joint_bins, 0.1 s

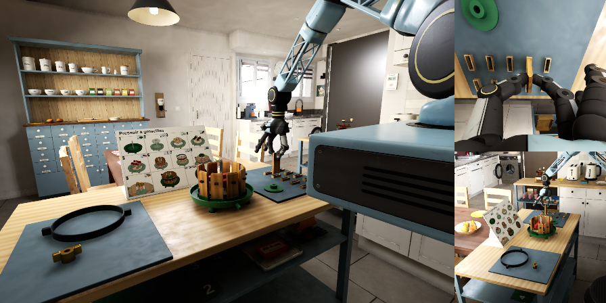R joints 38 52 16 86 -17 42 -11, 746 -353 126, 5 0 -100, 100 -8 5, 3, tips 0 -16 174, 30 109 169, 0 10 177, -30 111 167. Torso joints 610. Camera 8 475 360, 79 -58 -19, -59 -81 -2

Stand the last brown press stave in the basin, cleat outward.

125 123 126 131 131 129 136 0 128 128 128 128 126 129 128 128 128 128 126 129 128
